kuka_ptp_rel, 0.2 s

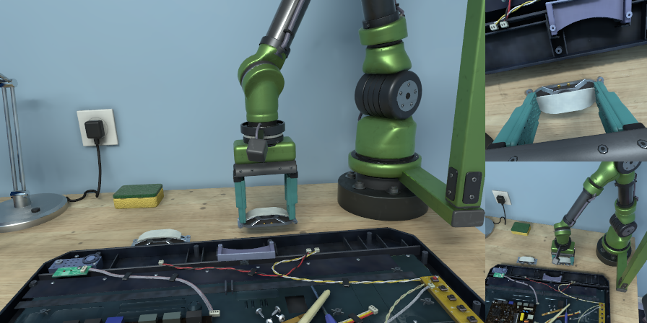R joints -30 10 -3 140 -8 36 103, 232 120 46, 0 0 -100, 100 7 0, 71. Camera 239 661 298, 5 -96 -29, -100 -4 -6

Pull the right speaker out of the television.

PTP_REL {A1 0.54, A2 3.26, A3 -0.01, A4 0.55, A5 1.67, A6 -4.44, A7 0.19}
GRIP(61.5)
